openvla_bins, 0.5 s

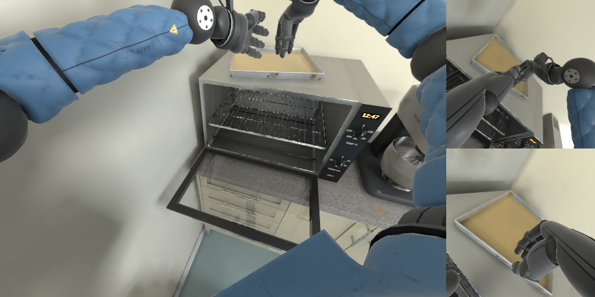R 190 -317 577, 0 72 69, 4 -69 72, 14, tips 17 32 123, 25 62 124, 6 62 124, -14 63 121. L 136 -253 401, 99 9 14, 9 43 -90, 26, tips 57 -103 74, 33 -138 102, 6 -153 101, -22 -145 97. Camera 1560, 0 -72 -69

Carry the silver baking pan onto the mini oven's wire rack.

125 129 141 127 131 131 40 128 128 128 128 128 128 128 128 128 128 128 128 143 137 140 136 173 72 71 128 128 128 128 128 128 128 128 128 128 128 128
